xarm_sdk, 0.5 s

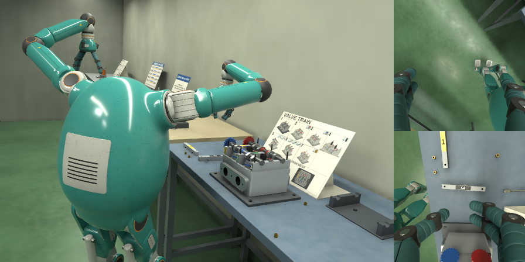R 467 -245 1090, -4 9 -99, 71 -70 -10, 30, tips 0 -24 145, 12 23 146, -12 23 147. L 338 430 1255, 0 0 -100, 0 -100 0, 126, tips 0 75 145, 12 -74 147, -12 -74 147. Base. Camera -1055 -692 1400, 91 34 -24, 36 -93 7
right.set_servo_cartesian([467.1, -245.0, 1089.9, -174.5, -2.0, 45.2])
right.set_gripper_position(205)
right.move_thumb(0.0, -24.2, 145.5)
right.move_index(11.5, 23.4, 146.4)
right.move_middle(-11.5, 23.1, 146.7)
left.set_servo_cartesian([338.1, 430.3, 1255.2, 179.8, -0.1, 0.0])
left.set_gripper_position(850)
left.move_thumb(0.0, 75.1, 145.4)
left.move_index(11.5, -74.1, 146.5)
left.move_middle(-11.5, -74.1, 146.5)
base.move(0.0, 0.0, 0.0)

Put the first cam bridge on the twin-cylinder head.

right.set_servo_cartesian([466.3, -245.7, 1090.2, -174.5, -2.1, 45.2])
right.set_gripper_position(202)
right.move_thumb(0.0, -24.5, 145.5)
right.move_index(11.5, 22.5, 146.0)
right.move_middle(-11.5, 23.0, 146.8)
left.set_servo_cartesian([337.0, 429.4, 1255.8, 179.9, -0.2, 0.0])
base.move(14.3, 21.0, 0.0)
